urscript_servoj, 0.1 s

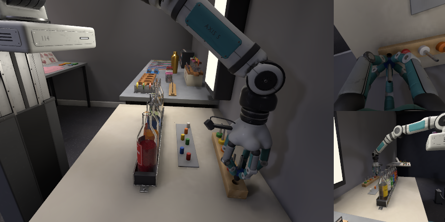R joints 9 82 45 0 53 -39, 758 -112 77, 0 0 -100, 87 50 0, 20, tips 0 -20 146, 20 -7 146, 10 15 146, -9 13 146, -16 -6 146. Torso joints 861. Base. Camera 625 -525 401, -17 91 -39, 98 20 4
servoj([0.1587, 1.4299, 0.7773, -0.0026, 0.9296, -0.6792])
rq_move(222)
set_thumb([0.000, -0.020, 0.146])
set_index([0.020, -0.007, 0.146])
set_middle([0.010, 0.015, 0.146])
set_ring([-0.009, 0.013, 0.146])
set_little([-0.016, -0.006, 0.146])
set_torso([0.861])
set_base([0.000, 0.000, 0.0000])

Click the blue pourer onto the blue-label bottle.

servoj([0.1533, 1.2780, 0.9444, -0.0025, 0.9176, -0.6740])
rq_move(246)
set_thumb([0.000, -0.009, 0.140])
set_index([0.000, 0.000, 0.135])
set_middle([-0.001, -0.001, 0.135])
set_ring([0.001, -0.002, 0.134])
set_little([0.003, 0.001, 0.135])
set_base([0.000, 0.000, -0.0001])
